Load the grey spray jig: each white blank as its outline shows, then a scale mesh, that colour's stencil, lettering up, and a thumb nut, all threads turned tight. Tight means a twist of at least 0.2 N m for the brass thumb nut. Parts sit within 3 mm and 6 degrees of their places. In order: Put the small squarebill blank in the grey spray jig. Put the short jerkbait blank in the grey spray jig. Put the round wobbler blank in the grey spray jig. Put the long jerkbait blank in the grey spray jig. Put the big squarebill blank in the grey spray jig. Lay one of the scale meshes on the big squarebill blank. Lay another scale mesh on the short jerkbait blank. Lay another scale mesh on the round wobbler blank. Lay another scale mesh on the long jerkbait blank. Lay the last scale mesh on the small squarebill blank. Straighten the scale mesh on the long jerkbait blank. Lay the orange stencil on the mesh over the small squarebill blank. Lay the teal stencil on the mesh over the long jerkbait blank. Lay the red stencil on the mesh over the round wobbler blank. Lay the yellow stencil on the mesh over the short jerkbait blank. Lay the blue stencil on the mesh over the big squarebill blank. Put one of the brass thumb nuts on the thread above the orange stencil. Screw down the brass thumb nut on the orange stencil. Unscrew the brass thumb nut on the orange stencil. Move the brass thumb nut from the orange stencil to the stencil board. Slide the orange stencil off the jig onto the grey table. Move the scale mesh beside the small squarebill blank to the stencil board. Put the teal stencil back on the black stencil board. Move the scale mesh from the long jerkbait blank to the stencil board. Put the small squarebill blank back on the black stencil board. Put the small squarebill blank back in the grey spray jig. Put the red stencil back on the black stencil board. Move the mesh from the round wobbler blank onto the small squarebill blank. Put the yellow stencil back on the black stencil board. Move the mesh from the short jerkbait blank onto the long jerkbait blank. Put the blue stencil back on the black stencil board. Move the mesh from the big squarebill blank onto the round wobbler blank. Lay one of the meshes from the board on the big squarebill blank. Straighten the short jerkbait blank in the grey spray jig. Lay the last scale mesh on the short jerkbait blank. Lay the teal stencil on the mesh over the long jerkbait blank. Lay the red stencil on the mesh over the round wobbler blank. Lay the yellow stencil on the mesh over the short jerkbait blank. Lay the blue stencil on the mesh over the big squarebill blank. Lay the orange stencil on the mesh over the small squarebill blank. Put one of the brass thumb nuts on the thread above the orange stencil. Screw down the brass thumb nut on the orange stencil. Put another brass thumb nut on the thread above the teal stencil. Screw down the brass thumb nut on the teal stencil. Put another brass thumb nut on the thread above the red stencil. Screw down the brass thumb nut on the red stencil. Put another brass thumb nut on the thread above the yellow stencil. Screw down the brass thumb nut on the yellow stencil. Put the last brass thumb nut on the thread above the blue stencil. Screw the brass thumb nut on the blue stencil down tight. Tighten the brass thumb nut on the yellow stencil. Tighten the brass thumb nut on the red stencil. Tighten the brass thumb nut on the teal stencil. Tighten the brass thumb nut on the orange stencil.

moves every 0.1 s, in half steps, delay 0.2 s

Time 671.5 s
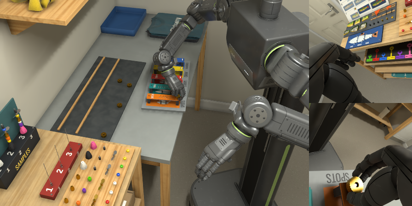C542 R522771560501600501550500413024t512521604i521557605m506558606r492536547l481535543e551690625 L534690394500600500592500540081t513510603i518411604m503410605r489410602l476412586e627665384

R500498503499616502500t500497500r500498506l501498505
R501498498497608500500r500500504l500499503e529464519
R505498494496598499500r500500503e563504512
R504496491494594501500r500500502l500500501e618554498
R502496497498606503500l500500501
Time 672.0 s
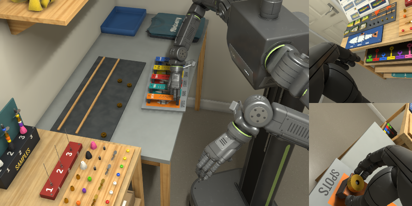C542 R522771560501600501468501405034t512516604i520563605m506563606r492535553l482533547e559680630 L534690394500600500592500540081t513510603i518411604m503410605r489410602l476412586e627665384

R500498507503626502500t500501500i500498500m499497499r500499502l501500503
R498498516504642501500t501500500i500495500m499494499
R501498516504648501500m500494500
R503500510503634500500t500499500i500495500m500495500
R504500505504612498500i500495500m500496500e591578309
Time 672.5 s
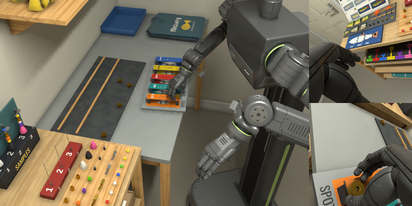C542 R521770559500600498406500465030t513516604i520559605m505558605r492534555l482533550e603708609 L535690394500600500592500540081t513510603i518411604m503410605r489410602l476412586e627665384

R500500503504558498500t500504500i500499500m500499500
R499500504503502500500t500510499i499498499m500497498r500500499l500500498e491496518
R501502506502448501500t501515497i499496498m500494497r500500497e458460608
R504502505500416500500t501513497i499495498m500494497
R502500504500398500500t500512497i500494499m500493498l501500498
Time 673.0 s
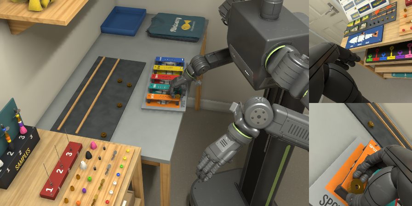C542 R522770560500600500400500498020t513522604i519554604m505555604r492534554l482533549e611715595 L535690394500600500592500540081t513510603i518411604m503410605r489410602l476412586e627665384

R500500503498392499500t498510497r500500498
R500500500498388499500m500493498r500500498l501500498
R501500498498388499500t498510498i499494499m499492498r500500498l500500498
R500500500498396499500t499511497i499496499r500500498l500500498
R500500507500408500500
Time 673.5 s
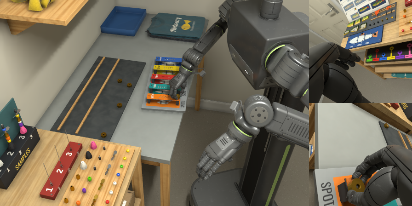C542 R522770559500600499431500427017t514522604i520550604m505553604r492534551l483533546e579692627 L535690394500600500592500540081t513510603i518411604m503410605r489410602l476412586e627665384

R497500515503416500500i500501500m500496499r500501498l500500498
R495498514502416501500t498514496
R496498509499410502500t496512497i500498500m501494498l500501499
R496498502496400499500t494509498i499494499m500492497r499501499
R497498500496392499500
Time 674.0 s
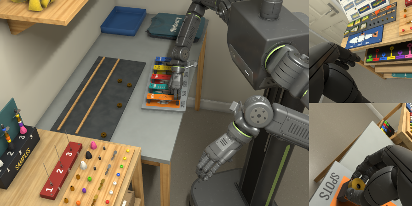C542 R522770560500600502490502400016t517525603i520553605m505555606r492534548l482533544e554679630 L535690393500600500592500540081t513510603i518411604m503410605r489410602l476412586e627665384

R496498499496388499500
R496498499497388500500t494509497i499495498m500491496r500501499l500501499
R494498498498400499500t494508497i499496498
R494498498500416500500t495507498i499497499m500493497
R495498496500442500500t498503499i500499500m500497499e467524474
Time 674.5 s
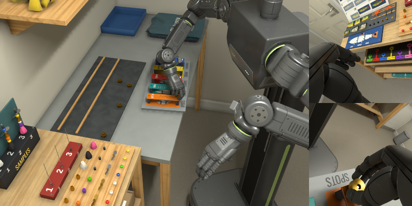C542 R523770560500600500563499422017t515524604i520552605m505554605r492536547l482535543e549690623 L535690394500600500592500540081t513510603i518411604m503410605r489410602l476412586e627665384

R495498496501470498500t501500500i500500501m500501500r500499501l500499501
R498498496500510500500t500499500i500501500m500501500
R500500497500548500500t500499500i500501500m500502500
R501500498499588502500t499498500i500501499m500502500
R502500501499616502500t499496500i500504500m500505500
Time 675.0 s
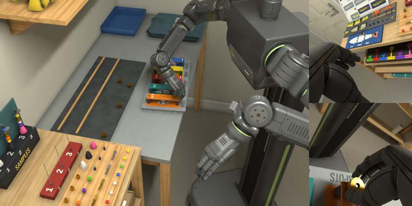C542 R522770560501600500573500431021t516522604i520555606m505556605r492535548l482534544e546692622 L534690394500600500592500540081t513510603i518411604m503410605r489410602l476412586e627665384

R502498501499626502500t498493501i499509500m500506500r500499502l501499502
R500498503500622500500t498494501r500499505l501499504
R500498503500612500500t498497500i500504500
R501498498499598502500
R504496495496586502500r500500502l500500501e536492512
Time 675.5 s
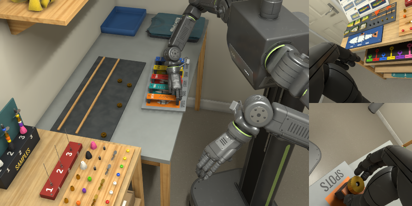C542 R522771561501600502496502400035t514516605i519563605m505563605r492534552l482533547e553679629 L535690394500600500592500540081t513510603i518411604m503410605r489410602l476412586e627665384

R504496491494578501500t499500500m501499500r500500502l500500501
R505496494494586501500l500500501
R500498497499608502500r500500502l500500501
R497498508502630501500t500504500i500495500m500495500l500500502
R497498515504646501500m500494500
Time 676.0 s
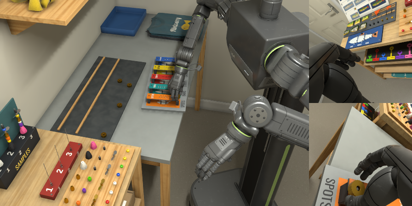C542 R522770558501600498436500423035t513516604i520563605m506563606r492534555l482533549e568686630 L534690394500600500592500540081t513510603i518411604m503410605r489410602l476412586e627665384

R501498516504644501500t500504500i500494500m500494500
R504500508503626500500t500504500i500494500m500495500
R503500502503588500500t500504500
R500502500501530498500t500504500e525526449
R500502500501474498500t500504500
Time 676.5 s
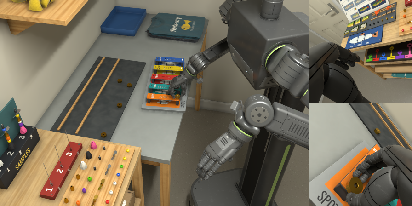C542 R522770560500600499400500505022t513521604i520555606m506555606r492534556l482533550e607714600 L535690394500600500592500540081t513510603i518411604m503410605r489410602l476412586e627665384

R500502503500428500500t500504499i499496499m500496498r500500499l500500499
R502502504500404500500t501510497i499494498m499494497r500500498l500500498
R500500503500394500500t500514496i499492498m499492497r500500497l501500498
R500500500498390499500t499514496l501501498e323370626
R501500498498388499500i499492497r500500498l501501498
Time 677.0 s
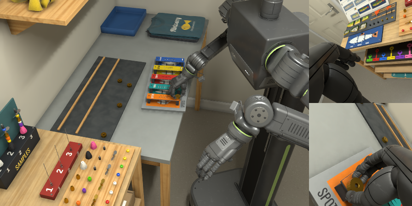C542 R522770560500600500408500462018t515523604i520553605m505554605r492534554l482533549e594702619 L535690394500600500592500540081t513510603i518411604m503410605r489410602l476412586e627665384

R502500501498392499500t499514496i499493498r500500498
R501500506498406499500t500514496i499495498r500500498l500500498e339400523
R497498510500418500500i499498499r500500498l500500498
R497498510502424501500
R497498508502422501500t498514496i499496499r500500498l500500498
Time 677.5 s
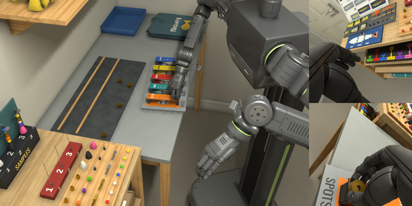C542 R522770559501600499459500409017t514522604i520551605m505553605r492534551l482534546e557679630 L535690394500600500592500540081t513510603i518411604m503410605r489410602l476412586e627665384

R498498503500416500500
R499498502496406499500t496512496i499492498m500492497r500501498
R497498500496396499500
R497498500496390499500
R496498499498390499500t496511497r499501499l500501499
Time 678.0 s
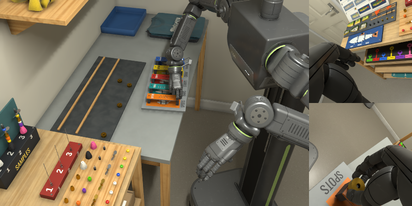C542 R522770560500600501521501402017t514524604i520553605m505554605r492534548l482534544e551681628 L535690394500600500592500540081t513510603i518411604m503410605r489410602l476412586e627665384

R496498499498400499500
R497498498500416500500e462540464
R497498498500442500500
Ri499494499r500501499
Rt496511497i499495499m500493498
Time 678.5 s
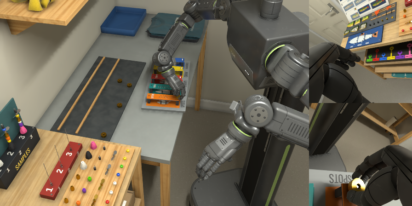C542 R522770560500600500577500436017t513523604i520552605m505554605r491535548l482535543e544691621 L535690394500600500592500540081t513510603i518411604m503410605r489410602l476412586e627665384

hold
Rt496509497i499495498m501494498
Rt496507498i499496499
R500500500500500500500m500494498
hold
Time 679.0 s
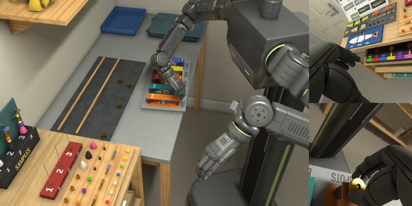C542 R522770561500600500580500440018t512523604i520552605m506555606r491536547l482535543e543691621 L535690394500600500592500540081t513510603i518411604m503410605r489410602l476412586e627665384

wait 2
R498498496t499505499i500498499m500496499
R496498495500502500500t500501500i500499500m500499500
R496498495500526500500t500499500i500501500m500501500
R498498496497558500500t500499500i500501500m500501500
R500500497497596500500t499498500i499502500m500502500
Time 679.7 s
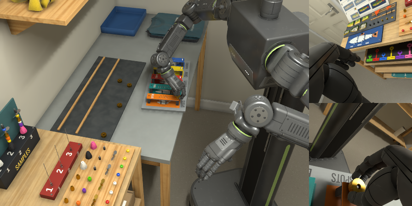C542 R522770560500600501579500439020t512522604i520553606m506556606r491536547l482535543e544691621 L535690394500600500592500540081t513510603i518411604m503410605r489410602l476412586e627665384

R500500500499620502500t499498500i499502500m500503500
R502498501500624500500t500494500i499508500m500506500r500500501l500500501
R502498501500618500500i500509499m500505499r500499503l500499503
R502498501499606502500t501497500i500506499
R503498500497594500500r500499505l501499504
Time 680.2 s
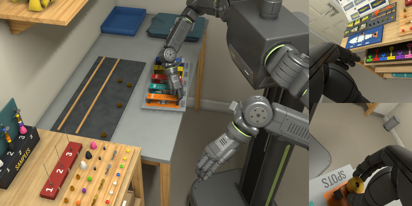C542 R522770560500600501518501402029t511518604i520559606m506561606r491536547l482535543e551680628 L535690394500600500592500540081t513510603i518411604m503410605r489410602l476412586e627665384

R504496495496582502500i500499500l500500503e539496511
R505496494494576501500r500500503
R505498494497584500500r500500502l500500501
R498498499499606502500r500500502l500500501
R495498506502630501500t501504500i500496500m500495500r500499502l501499502
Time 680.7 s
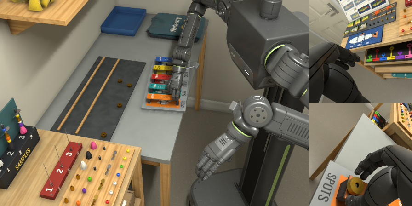C542 R522770559501600500454500411034t512516604i520563605m506563605r491535553l481534548e560680631 L534690394500600500592500540081t513510603i518411604m503410605r489410602l476412586e627664384

R497498515503646502500t501505500
R501498516504644501500t501500500i500496500m500495500e705652343
R503500510503626500500t500499500i500496500m500495500e652626331
R503500502503588500500t500498500i500496500m500496500e587584368
R500500500501530498500t500501500i501500500m499500500
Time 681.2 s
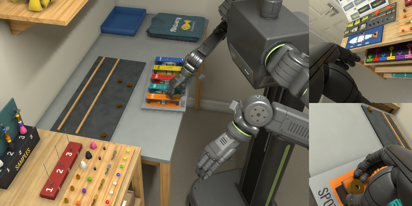C542 R522770560500600499401500484027t513518604i520558605m506557605r492534555l482533550e601709610 L535690394500600500592500540081t513510603i518411604m503410605r489410602l476412586e627664384

R500502500501474498500t500507499i500499500m500498499
R500502503500430500500t501512498i499497499m500495498r500500498l500500498
R502502504500406500500t501516496i499493498m500493497l501500498
R502500501500394500500m499493498r500500497
R500500500500390500500i500495499l501500498
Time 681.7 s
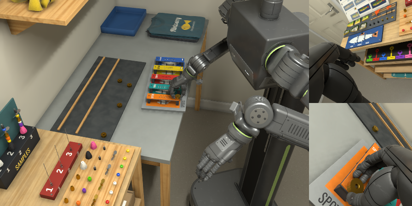C542 R522770560500600500401500484020t514522604i519555605m505554605r492534554l482533549e597705615 L535690394500600500592500540081t513510603i518411604m503410605r489410602l476412586e627665384

R500500497498388499500t498512497i499495499m500493498r500500498
R500500500498394499500r500500498l500500498
R501498506498406499500i500498500r500500498l500500498
R497498510501420498500
R496498512502426501500m500495498r500500498l500500498
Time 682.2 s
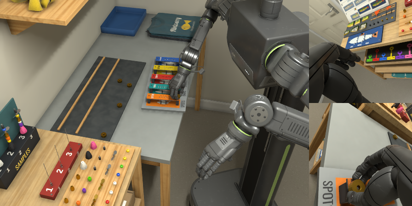C542 R522770559500600499443500418018t513522604i519551604m505552605r492533551l483533546e561681631 L535690394500600500592500540081t513510603i518411604m503410605r489410602l476412586e627665384

R497498508502424501500
R498498503499416502500i499496498m500493497r500501498l500501499
R497498500496406499500
R498498499494398498500t496510497m499491496l500501499
R498498499497392498500
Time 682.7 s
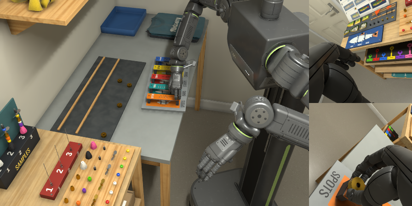C542 R522770560500600502497502400017t515525604i520554605m506555605r492534549l482533544e550678629 L535690393500600500592500540081t513510603i518411604m503410605r489410602l476412586e627665384

R498498499498390499500
R497496498498398499500i499495499m500491497r500501499l500501499
R497496498500412500500t497509497i499496499m500492497l500501500
R498498496500440500500t498504499i500498500m500496499
R498498496501468498500t500499500i500500499m499500500r500499501l500499500
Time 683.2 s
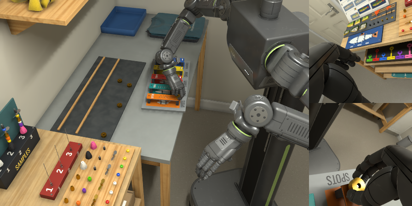C542 R522770560500600500567500426017t514524604i520553605m505555605r492535548l482534543e544689622 L535690394500600500592500540081t513510603i518411604m503410605r489410602l476412586e627665384

R500498497501506498500i500501500m500501500l500499500
R500498497500544500500t499499500i500502500m500502500
R501498498499584502500t499498500i500502500m500503500
R503500500499614502500t499496500i500504500m500504500
R502498501497624500500t499494500i500505500m500505500r500500502l500500501
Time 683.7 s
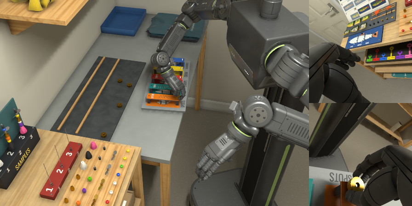C542 R522770560500600501569500428022t515522604i520556605m505556605r492534548l481534543e545688623 L534690394500600500592500540081t513510603i518411604m503410605r489410602l476412586e627665384

R502498501498618499500t499496500r500501504l501499504
R500498503500608500500t499497500i500503500r500500504
R500498500499594502500t499499500m501501500
R502496497496582502500r500500502e526484512
R505496494494574501500l500500501
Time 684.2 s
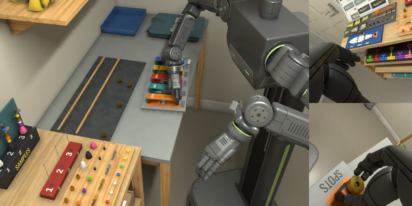C542 R521771561501600502492502400033t514517604i520561605m505562605r492534552l482533547e551677629 L535690394500600500592500540081t513510603i518411604m503410605r489410602l476412586e627665384

R505496494496570499500r500500502l500500501
R502498494497586500500l500500501e607562499
R498498499500610503500i500501500r500500502l500500502
R496498509503634502500t499504500i500496500m500495500l500500502
R498498516504646501500i500491500
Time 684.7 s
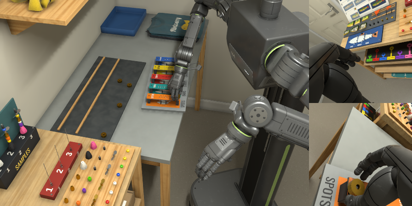C542 R522770558502600498439500421033t513516604i520562605m506562605r492534555l482533548e568685630 L534690394500600500592500540081t513510603i518411604m503410605r489410602l476412586e627664384

R502498514504638501500t500504500i500494500m500495500
R502500507503620500500t500499500i500496500m500495500
R502500501t500501500i500501500m500499500
R500502497500512500500t501506499i499498500m500497499r500500499l500500499e511514481
R500502500500456500500t501513498i499496499m499496498r500500497l501500498
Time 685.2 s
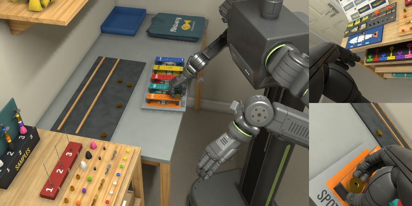C542 R522770560500600499400500504024t513519604i520556605m506555605r492534556l482533550e604712604 L535690394500600500592500540081t513510603i518411604m503410605r489410602l476412586e627664384

R500502503500420500500t501514497i499494499m499494498
R500500503500400500500t500513497i499494499m500493498l501500498
R500500500500392500500i499493498r499500498l500500498
R498500499498388499500r499500498
R501500498498388499500t499513496r500500498l500500498
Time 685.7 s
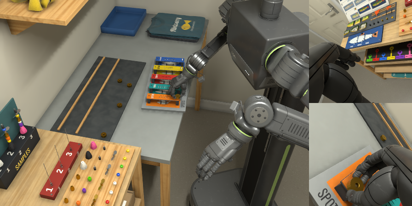C542 R522770560500600500406500465018t515523604i519554605m505554605r492534553l483533547e587697623 L535690394500600500592500540081t513510603i518411604m503410605r489410602l476412586e627665384

R500500503498398499500i500496499r500500498
R500500507500412500500r500500498l501501498
R497498510500426500500
R496498509502430501500i500499500r500501498l500501498
R497498508500426500500
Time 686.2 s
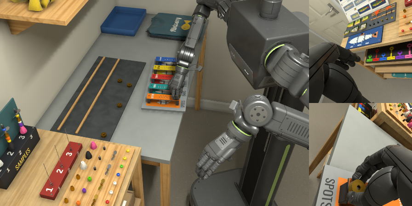C542 R522770559501600500456500410017t513522604i520551604m505553605r492534550l482533545e555677630 L534690394500600500592500540081t513510603i518411604m503410605r489410602l476412586e627665384

R498498503498418499500t497512497i499495499r500501498
R497498500496406499500
R498498499496398499500t496510497i499493498m499491497r500501499l500501500
R498498499497392500500
R497498498497390500500
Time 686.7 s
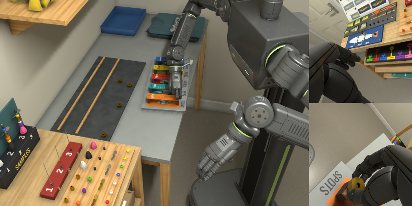C542 R522770560500600501513501401018t515525604i520554605m506555605r492535548l482534543e549680628 L535690394500600500592500540081t513510603i518411604m503410605r489410602l476412586e627665384

R497498498498400499500
R497498498500414500500
R497498498500442500500
hold
hold
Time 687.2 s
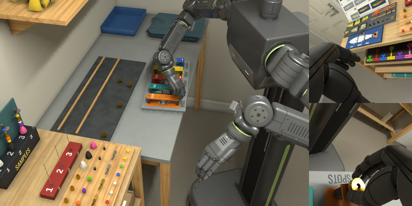C542 R522770560500600500575500434017t514524604i520553605m505554605r492536547l482535543e543690621 L535690394500600500592500540081t513510603i518411604m503410605r489410602l476412586e627665384

R498498496500496500500
hold
hold
R500500500500500500500
hold
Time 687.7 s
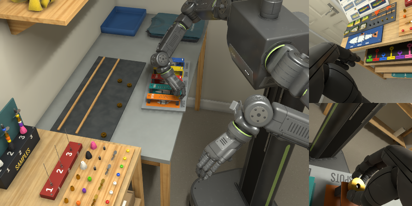C542 R522770560500600500580500441017t514524604i520553605m505555605r492536547l482535543e542690621 L535690394500600500592500540081t513510603i518411604m503410605r489410602l476412586e627665384

hold
hold
R502500501t497512496i499496498m500493497
hold
hold
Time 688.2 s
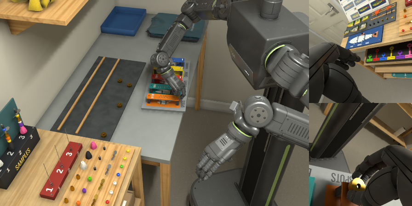C542 R522770561500600500580500440017t513524604i520552605m505555605r492536547l482535543e542690621 L535690394500600500592500540081t513510603i518411604m503410605r489410602l476412586e627665384

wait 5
R500498497t499511497i499496499
R498498496501504498500t499505499i500498500m500497499
R498498496500528500500t500499500i500501500m500501500
R498498496499558502500
R500498497499596502500t499498500i500502500m500502500
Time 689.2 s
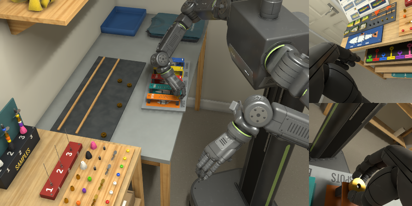C542 R522770560501600500579500439018t513523604i520553605m505555605r492536547l482535543e543690621 L535690394500600500592500540081t513510603i518411604m503410605r489410602l476412586e627665384

R500500500500620500500t499498500i500502500m500502500
R502500501500622500500t500497500i500503500m500504500
R502498504499614502500t500495500i500506500m500505500r500500501l500499501
R502498504499604502500r500498505l500498504
R502498501499592502500r500499504l500499503
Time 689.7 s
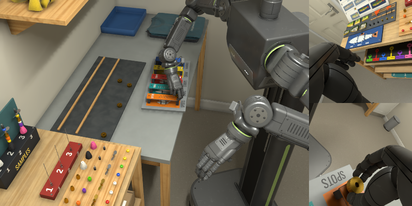C542 R522770560501600501518501402026t512520604i520557605m505559605r492536547l482535543e550679628 L535690394500600500592500540081t513510603i518411604m503410605r489410602l476412586e627665384

R504498495497580500500e532494511
R505496494496572499500r500500502l500500501
R505498496497572500500i499501501l500500501
R501498498499590502500l500500501e618568498
R497498500500614503500t501501500i500500501m500498500r500500503l501499503
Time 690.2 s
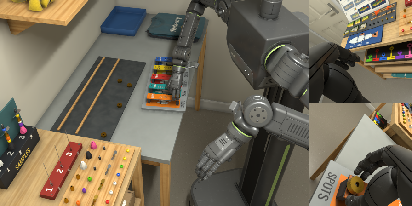C542 R522770560501600500457501410033t512516604i520562605m505562605r492534552l482533547e557678631 L534690394500600500592500540081t513510603i518411604m503410605r489410602l476412586e627665384

R496498509502636504500t501504500i500495500m500495500
R498498516503644502500i500494500e712652380
R502498514503634500500t500504500i500493499m500495500e672638353
R504498505503612500500t500499500i500497500e619612354
R501500498501560498500t500504499i500498499m500498499
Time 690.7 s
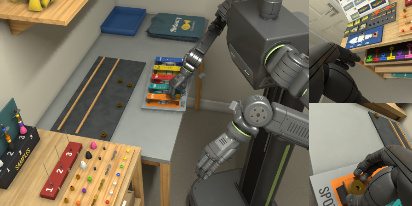C542 R522770560500600499403500475026t513519604i520558606m505558605r492534555l482532550e595705616 L535690394500600500592500540081t513510603i518411604m503410605r489410602l476412586e627665384

R498502499501502498500t501509499i499495499m500496499r500500498l500501498
R500502500500448500500t501514497i499493498m500494498l500500498
R500502503500414500500t501512497m500494498r500500497
R500502503500396500500t500513497i499494499m500494498l501500498e374388621
R500502500500390500500r500500498
